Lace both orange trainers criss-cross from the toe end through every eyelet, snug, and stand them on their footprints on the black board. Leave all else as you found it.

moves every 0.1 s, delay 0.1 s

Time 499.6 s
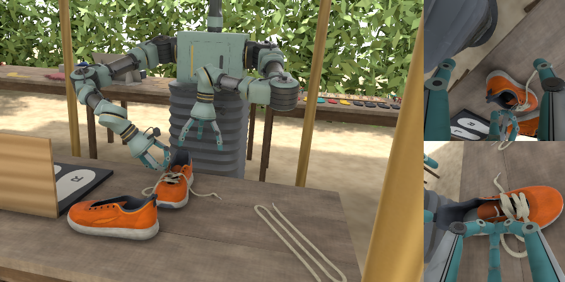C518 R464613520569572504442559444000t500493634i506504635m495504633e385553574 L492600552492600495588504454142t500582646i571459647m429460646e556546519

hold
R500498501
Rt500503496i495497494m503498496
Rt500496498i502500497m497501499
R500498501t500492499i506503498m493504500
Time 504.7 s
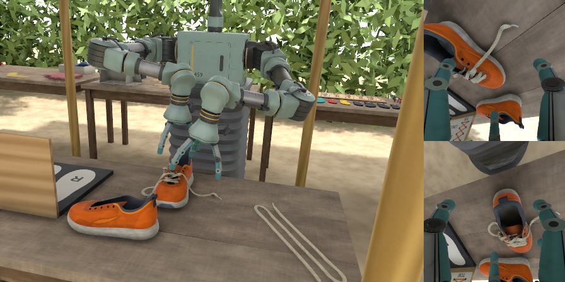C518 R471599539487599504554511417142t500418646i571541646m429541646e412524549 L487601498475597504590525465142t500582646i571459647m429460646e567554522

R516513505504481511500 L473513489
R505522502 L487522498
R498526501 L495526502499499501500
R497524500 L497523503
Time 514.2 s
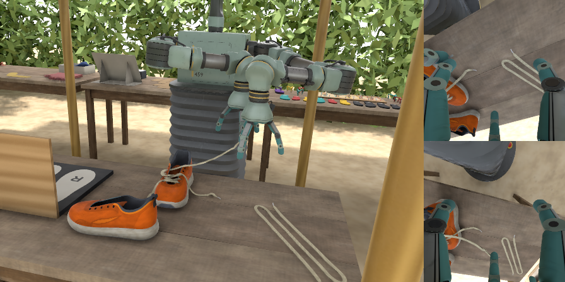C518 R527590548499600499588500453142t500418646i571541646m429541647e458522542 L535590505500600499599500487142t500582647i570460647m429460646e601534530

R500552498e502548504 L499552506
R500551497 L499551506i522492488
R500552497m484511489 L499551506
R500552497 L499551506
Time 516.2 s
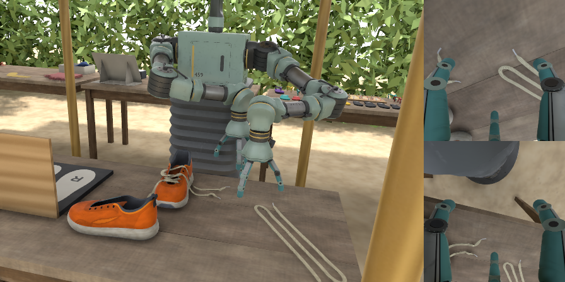C518 R527616555500600499588500453142t500418646i571541646m429541646e459545544 L537616499500600500599500486142t500582647i572459646m429460646e598553533

hold
hold
L499498502
hold
hold
L499498501
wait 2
R493482497 L492482503t500493500i494503500m507503500
R485466492500498500500e484478494 L486468505t500488500i489506500m511506500
R468458485499492499500 L483468505499504500500t500489500i490505500m510506500
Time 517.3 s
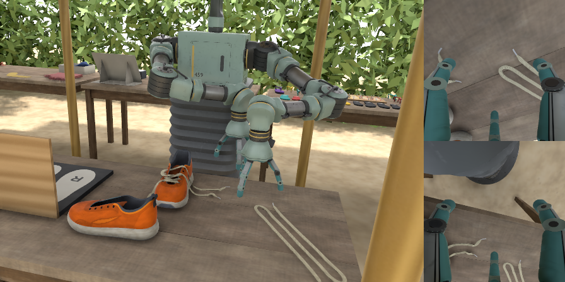C518 R527615554500600499588500453142t500418646i571541646m430541647e459545544 L537615499500600500599500486142t500580647i570460647m431460647e598553532

R453463482498484498500 L485483505500508500500t500491500i490505500m510506500
R441471479497479497500 L488497504500512500500t500494500i490505500m510506500
R437476477497477497500e427495505 L490502504500513500500t500495500i490506500m510506500
R435481476497477498500e426501511 L491502504500513500500t500495500i491506500m510506500
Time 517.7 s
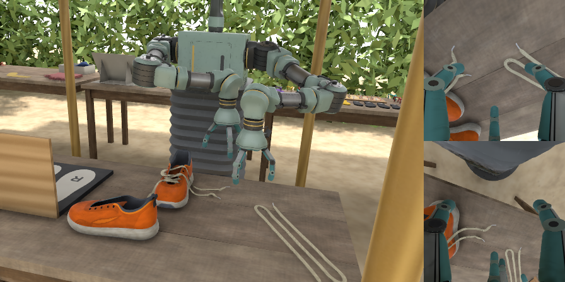C518 R513603549502600497594497466142t500418646i571541646m430541647e443536542 L531608500499600500598501479114t500566647i556467647m445468647e595549530

R434485477497476498500e427505517 L492502504500512500500t500493500i490506500m510506500
R433491477496476499500e428512523 L492502504500512500500t500492500i490506500m510506500
R433496477496476499500 L492503504500512500500t500491500i490506499m510506497
R433501477496477499500 L491502504499513500500t500491500i490506494m511506492
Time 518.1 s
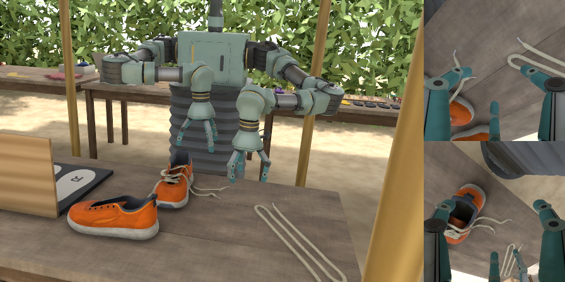C518 R491597541506600494600493493142t500418646i571541646m430541647e418537547 L529609501499600500594501465090t500558647i544475647m457476647e594550529

R433505476496477499500 L490502504499513500500t500491500i490506490m511506488
R434511476495476499500 L490502504500513500500t500492499i489506487m510506489
R438516478495477499500 L491503504500512500500t500489493i490505491m509505493
R458520485496484499500 L492503504500512500500t500488490i490505496m509505498e490510499
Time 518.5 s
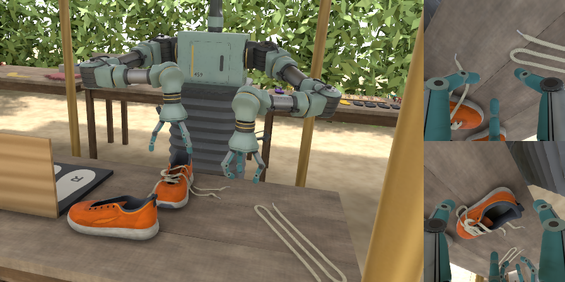C518 R469599533510599492598492520142t500418646i571541646m430541647e397544560 L526610502499600500587500451060t500547647i530483637m471484635e591552529

R480522493e489526518 L492503504500512500500t500487488i491505499m510506499
R497524498 L492503504500513500500t500488492i489506500m511506500
R503524500 L492503503500513500500t500491496i495503500m505503500
R504521501 L492503503500513500500t500494499i495503500m504502500
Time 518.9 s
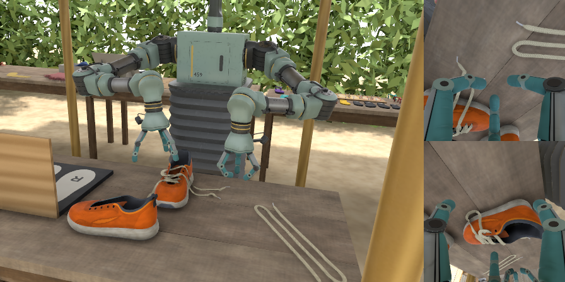C518 R458606529512599490594492534142t500418646i571541646m430541647e390552568 L523611503499600500579500439032t500531634i519489633m483490633e589555529

R502517501 L491502503500513500500t500495500i497502500
R501515501 L491502504500513500500t500496500
R500513503 L491502504499512500500t500493500
R501507508 L492502504499512500500t500494500
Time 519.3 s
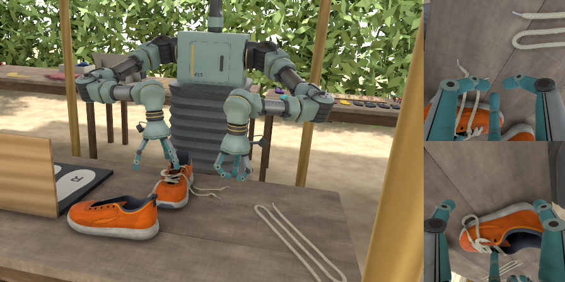C518 R459613529512599490594492534142t500418646i571541646m430541647e391557570 L520613504499600500569501427021t500523633i514492633m486492633e586557528

R502500514 L492503504500512500500t500494500
R503495518 L492503504500513500500t500499499i498501499m502501499
R503493520 L491503504500513500500t500498498i495503497m505503497
R503492520 L491502504500513500500t500498500i500501500m501500500
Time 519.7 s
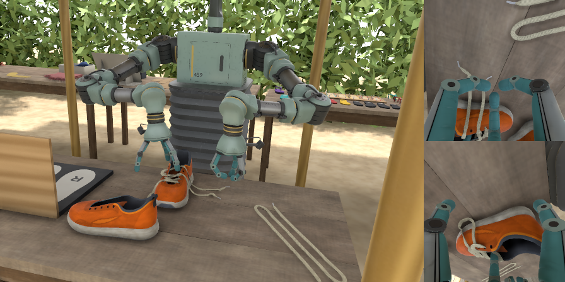C518 R459615532512599490594492534142t500418646i571541646m430541647e390558571 L517614505499600500558501418015t500517633i513492633m487492633e584558528

R502493519 L491502503500512500500i501499501m499499501
R500495510 L492502503500512500500
R498500500 L492503503500512500500
R497510495 L492503504500513500500i501500500
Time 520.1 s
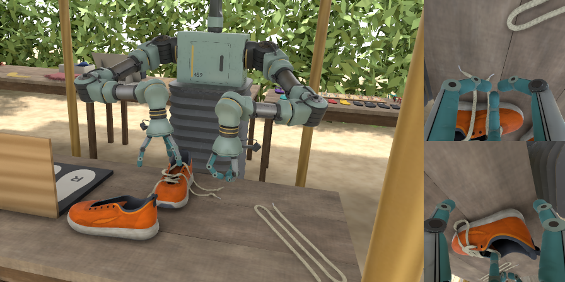C518 R460613538512599490594493534142t500418646i571541646m430541647e389557571 L514616506500600500545501411013t500515633i512493633m488493632e581560528

R498520496 L492503504500513500500
R499527499e505523509 L491502504499513500500
R500527501e506524510 L491502504499513500500
R501521502 L492502504500512500500
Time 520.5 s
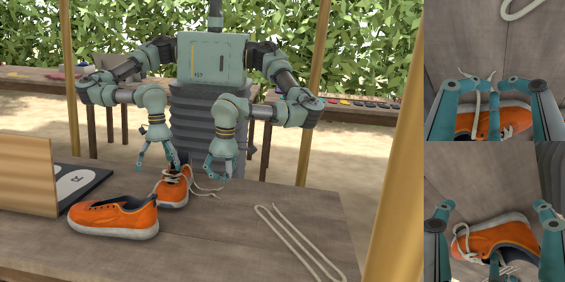C518 R459619536512599490594492534142t500418646i571541646m429541646e390561573 L511617507500600501531501405013t500515633i513493633m488492633e579561528

R501514501m499500500 L492503504500512500500
R500507501 L492503503500512500500
R500503500 L491503503500513500500
R500501501 L492502503500513500500
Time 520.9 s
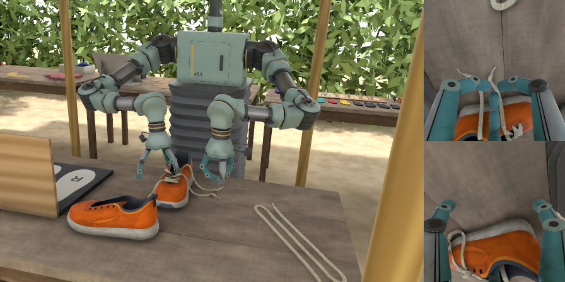C518 R460625536512599490594492534142t500418646i571541646m429541646e391566575 L508618508500600500517500401013t500515633i513493633m488492633e576563528

R500501501 L492502504500513500500e490510502
R500501501 L492503504500513500500e490510502
R500502501 L492503504500512500500
L492503503500512500500
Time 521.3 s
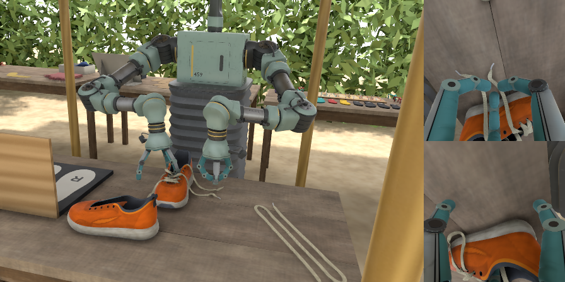C518 R459625536512599489594492534142t500418646i571541646m429542646e391567576 L506619509500600501502501400013t500515633i513493633m488492633e573566528

R501502501 L491502503499512501500
R501502501m500498501 L491503503500513501500
L492503503500512500500
R501502501m501498501 L495502502500508500500
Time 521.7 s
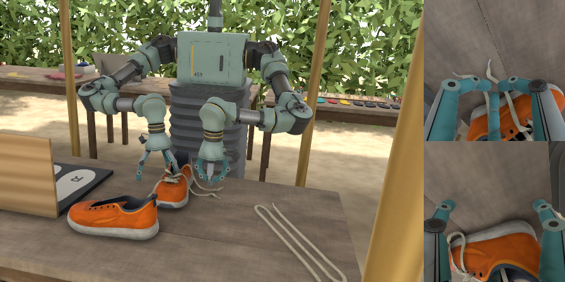C518 R459626536512599489594492534142t500418646i571541646m428542646e391567576 L503621510499600500487500401013t500515633i513493633m488492633e570567528

L498500502
hold
Rm502498501
hold
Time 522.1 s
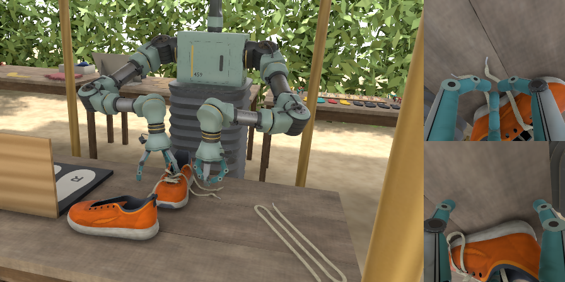C518 R459626536513599489594492534142t500418646i571541646m428542646e390567576 L501622510500600500480500402013t500515633i513493633m488492633e569568529

hold
hold
L501499500
Rm502497501
Rm503497502
hold
L501499501
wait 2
L504517507500505500500
L506533513500508500500
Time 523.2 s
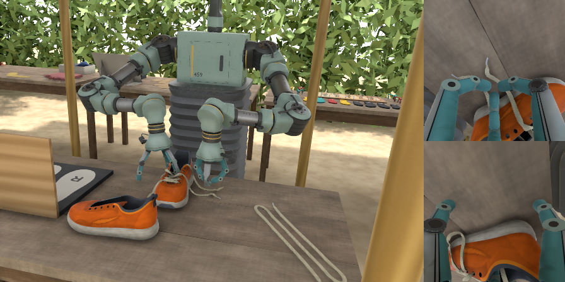C518 R460626536513598489594492534142t500418646i571541646m428541646e390567577 L502622510500600500480500402013t500515633i513493633m488492633e569568529

Rm503497502 L507536514
Rm504497502 L504524508500504500500
L502513503
L500508501
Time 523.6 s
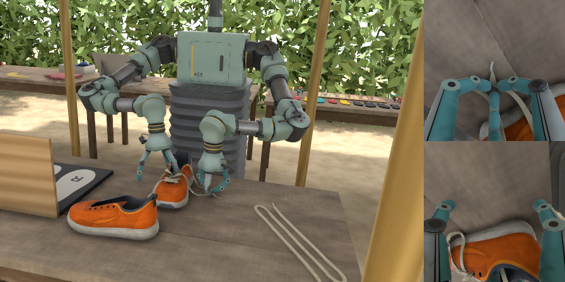C518 R460626536513598488594492534142t500418646i571541646m428541647e390567577 L503632514500600501473501404013t500515633i513493633m487492633e571575533

L500505501
hold
R500502501
hold
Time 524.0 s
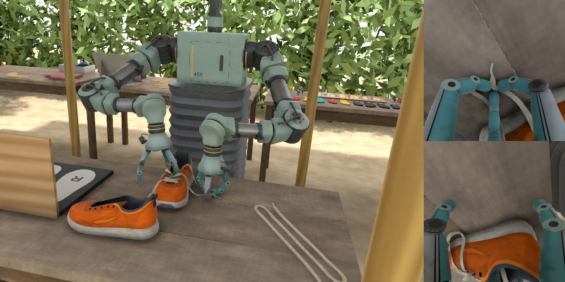C518 R460626536513598488594492534142t500418646i571541646m429541647e390567577 L503634514500600501473501404013t500515633i513493633m488492633e571577534

hold
Lt500495500i495502500m504503500
hold
Lt500495500i495503500m504503500
Lt500495500i495503500m505503500
Lt500495500i495503500m505502500
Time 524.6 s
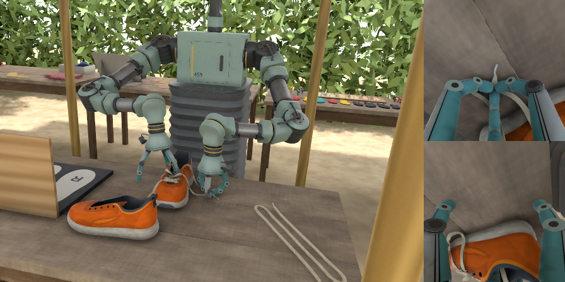C518 R460626536513598488594492534142t500418646i571541646m429541647e390567577 L503634514500600501473501404004t500510633i509494633m491495633e571577534

Lt500494499i495503499m505503499
Rm504497501 L500500500t500496499i497503499m506503499
Lt500497497i497503497m504502497
Lt500494496i494505495m506504495
L501500501t500493495i492506493m508505493
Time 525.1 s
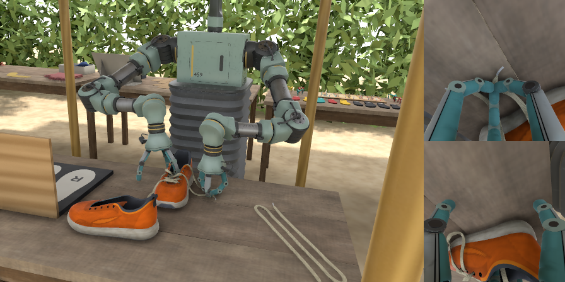C518 R460626536513598489594492534142t500418646i571541646m429541646e390567577 L503634514500600501473501404000t500507634i507495635m494496635e571576534

Li492505494
Rm505496502
Rm505496503
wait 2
Rm505496503 L500486499500488500500
L499471497500477500500
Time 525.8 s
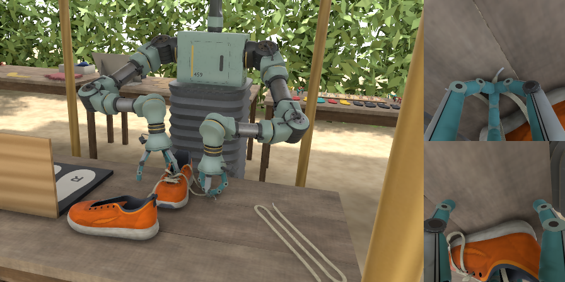C518 R460626536513598489594492534142t500418646i571541646m429541646e390567576 L503634514500600501473501404000t500507634i505496633m494496634e571577534

L496453491499467500500
L494444486500465500500
L492437481500465499500
L492434478500465499500
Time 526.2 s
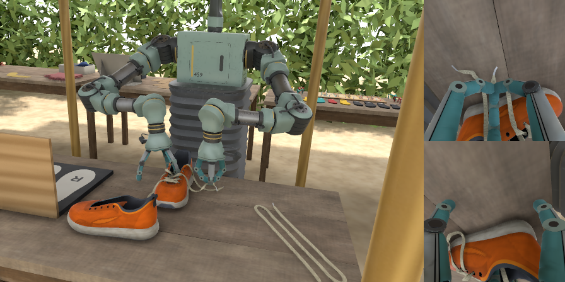C518 R460626536513598488594492534142t500418646i571541646m429541647e390567577 L502620510499600500508500400000t500507634i505496633m494496634e571567528

L491431477500464499500
L493431477500464500500e489443481
L499432479500464500500
L509434480500465500500
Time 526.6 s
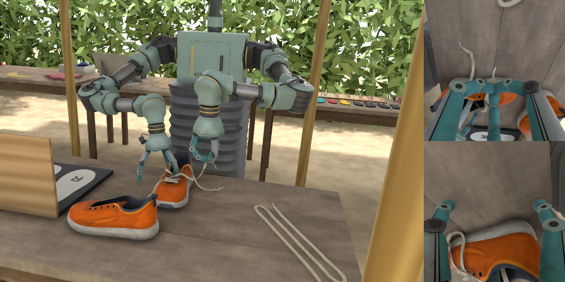C518 R460626536513598488594491534142t500418646i571541646m429541647e390567577 L499597502500600500548500412000t500507634i505496633m494496634e567547520

R500502501 L521436482500465500500
L529437484500465500500
L535437485500464500500
L536437485500464500500
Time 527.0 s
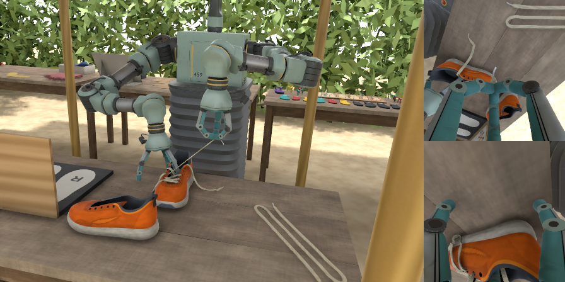C518 R460626536513598488594491534142t500418646i571541646m429541647e390567577 L505576496500600500579500439000t500507634i505496633m494495634e571528518

L536437485500465500500
L536438485500465500500
L536438486500465500500e514455513
L534441487500466500500
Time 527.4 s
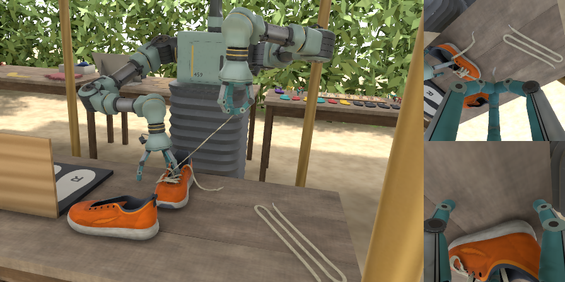C518 R460626536513598488594492534142t500418646i571541646m429541647e390567577 L517555490500600500597500477000t500506634i505496633m494495634e579509521

L524458491500476500500
hold
hold
Rm506496502 L500499500
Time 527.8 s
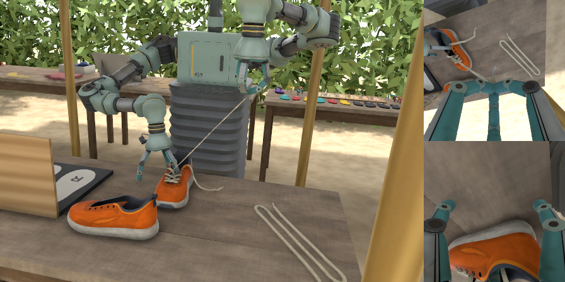C518 R460626536513598488594492534142t500418646i571541646m429541647e390567577 L525542487500600500600500503000t500506634i505496633m494495634e582498525

L500499501
hold
L501498501
L502497501
L502495500
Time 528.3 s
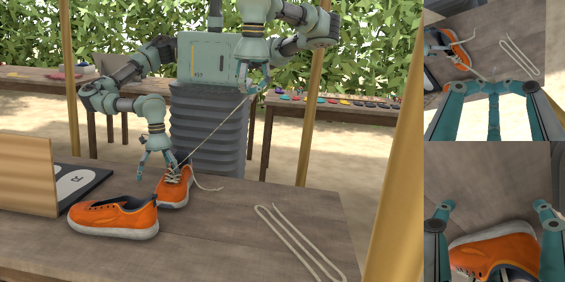C518 R460626536513598489594492534142t500418646i571541646m429541646e390567576 L525542487500600500600500503000t500506634i505496633m494495634e582498525

L503495500
Rm505497503 L503495499
L503495500
L503494500
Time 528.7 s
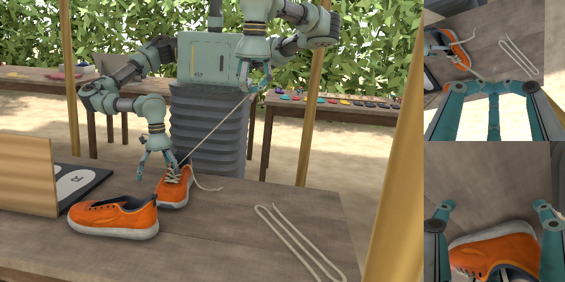C518 R460626536513598489594492534142t500418646i571541646m429541646e390567576 L526541486500600500600500503000t500506634i505496633m494495634e583497525

Rm506496503 L504494500
L504494499
R500499501500500500500 L500500501
hold
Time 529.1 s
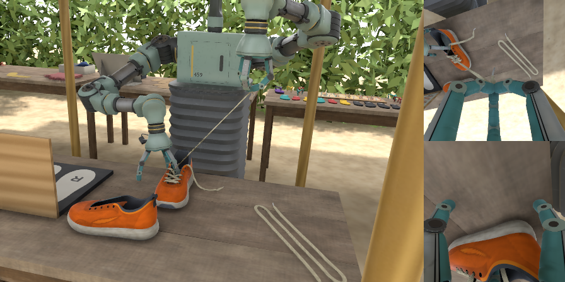C518 R460626536513598488594492534142t500418646i571541646m428542646e390567576 L527540486500600500600500503000t500506634i505496633m494495634e583496526

hold
hold
Rm506496502
hold
hold
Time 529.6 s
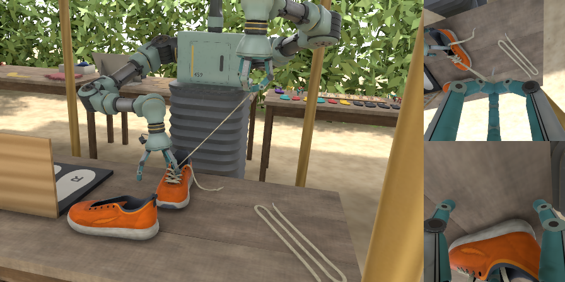C518 R460626536514598488594491534142t500418646i571541646m429541647e390567577 L527540486500600500600500503000t500506634i505496633m494495634e583497526

hold
Rm505497502
hold
R500499501 L499501502500499500500
R500493501 L500516503500490500500
R500486501 L500535505501479501500
R500479501 L501551507501471501500
R500476501 L501557507501468502500
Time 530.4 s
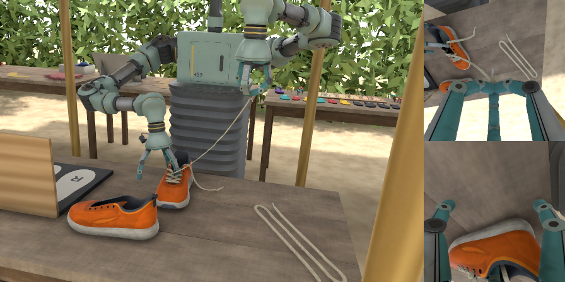C518 R460624536513598488594491534142t500418646i571541646m430541647e390566576 L526545487500600500599500512000t500506633i505496633m494495634e584499525

R500469501 L502557508501467502500
R499461502 L501557508501467502500
R500454502m502499501 L498556509502467502500
R501452503m498502499 L495554510502467502500
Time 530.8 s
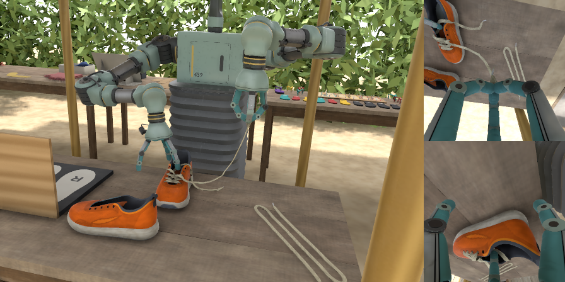C518 R460615536513598488594492534142t500418646i571541646m433538648e389559573 L527564489498600501588501548000t500506633i505496633m494495634e589508525

R506463518502505502500m496503498 L489551512502467501500
R512477537504511504500e507477484 L482548515502467501500
R517489554505515505500e514481481 L474545517502467501500
R518494558506516505500e522482478 L468541520502467501500
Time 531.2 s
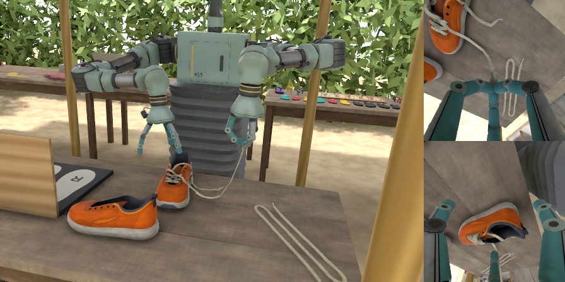C518 R461602541511599489595493529142t500418646i571541646m430540647e388548568 L524583492496600503563501578000t500506633i505496633m494495634e589516524

R513496544504512504500e518485482 L463537522502466501500
Rm499500500 L460533523503466501500
L457528524503466502500
R500499502 L455524525503467501500
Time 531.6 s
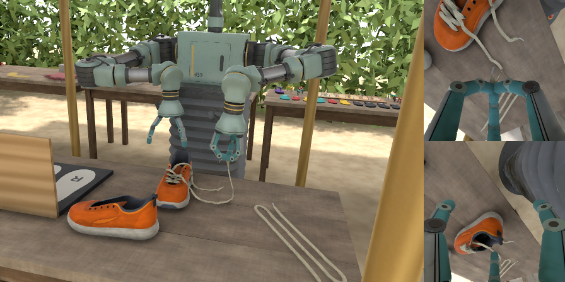C518 R466600556505600493599497515142t500418646i571541646m429541647e394542562 L512596499494600503528499596000t500506633i505496633m494495634e581521520

R500499501501500500500 L453519527503467501500e461511490
L453515527503468501500e460509492
L465509521502476501500
hold
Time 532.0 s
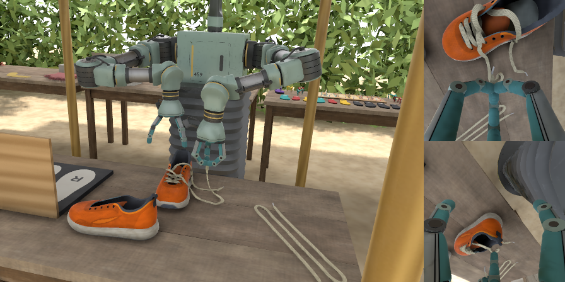C518 R466600556505600494599496514142t500418646i571541646m429541647e394542562 L497604508491600504490495599000t500506633i505496633m494495634e568524517

hold
hold
hold
hold
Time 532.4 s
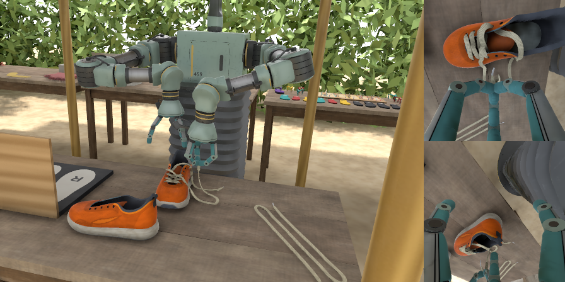C518 R466600556505600494599496514142t500418646i571541646m429541647e394542562 L492606511491599504478494597000t500506633i505496633m494495634e564524517

hold
R501499502
hold
hold
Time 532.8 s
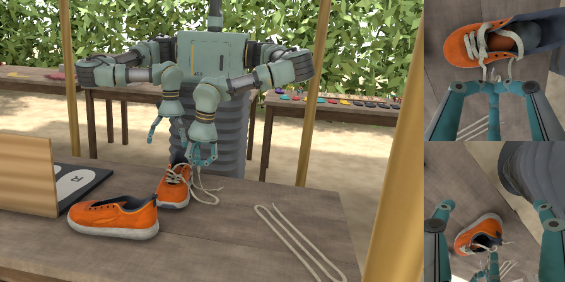C518 R466600556505600494599496514142t500418646i571541646m429541647e394542562 L492605511490599504479494597000t500506633i505496633m494495634e564524517

hold
hold
L499499503502494499500
L498499504504488499500
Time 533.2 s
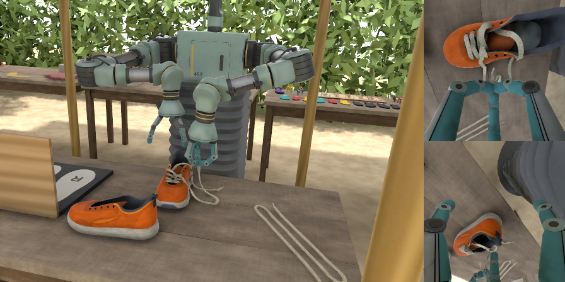C518 R467600556505600494599496514142t500418646i571541646m429541647e394542561 L492605511490599504478494597000t500506633i505496633m494495634e564524517

L497499506506483498500
L497500507506482498500
L496501508506481497500
L495503508506481497500
